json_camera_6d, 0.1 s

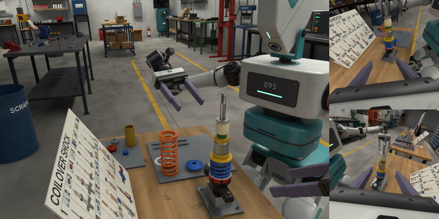R 86 -20 901, 48 69 -54, -85 22 -47, 87. L 295 177 632, -53 32 78, 74 -28 61, 88. Base. Camera 1357, -4 -93 -37
{"right": {"position": [0.086, -0.020, 0.901], "rotation": [0.203, -0.690, -0.695, -0.854, 0.223, -0.471], "gripper": 0.087}, "left": {"position": [0.295, 0.177, 0.632], "rotation": [-0.414, -0.906, 0.094, 0.741, -0.275, 0.613], "gripper": 0.088}, "base": [0.000, 0.000, 0.000]}

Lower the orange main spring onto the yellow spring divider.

{"right": {"position": [0.045, 0.005, 0.947], "rotation": [0.192, -0.712, -0.675, -0.843, 0.233, -0.485], "gripper": 0.087}, "left": {"position": [0.295, 0.177, 0.633], "rotation": [-0.415, -0.905, 0.095, 0.741, -0.275, 0.612], "gripper": 0.088}, "base": [0.000, 0.000, 0.000]}
